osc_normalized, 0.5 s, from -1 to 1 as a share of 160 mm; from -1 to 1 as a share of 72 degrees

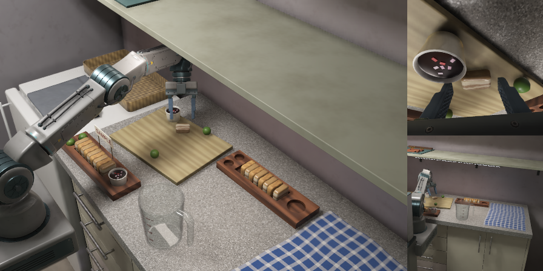R 683 105 60, -28 -41 -86, 82 -57 1, 65. Base. Camera -56 -1026 979, 48 65 -60, 81 -59 0

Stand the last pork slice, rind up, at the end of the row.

[-0.033, -0.061, -0.128, 0.000, 0.000, 0.000, -0.17, 0.000, 0.000, 0.000]
